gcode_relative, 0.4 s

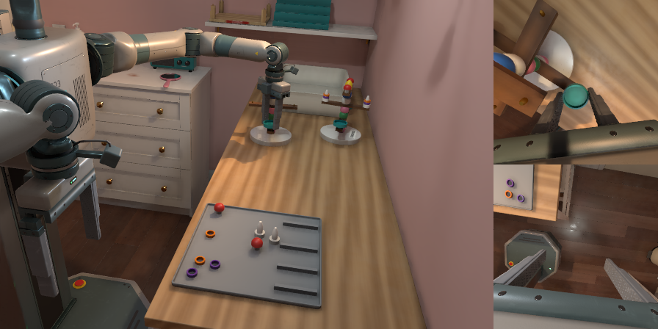R 342 -410 227, 0 0 -100, 0 -100 0, 128. L 578 551 110, 0 -1 -100, 73 -69 1, 53. Base. Camera 685 -894 698, -11 88 -47, 99 16 5

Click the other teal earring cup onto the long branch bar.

T2 G91 G1 X3.2 Y-1.9 Z-0.1 A0.0 B0.0 C0.0 S37.6
M100 (base) -0.2 0.0 0.0
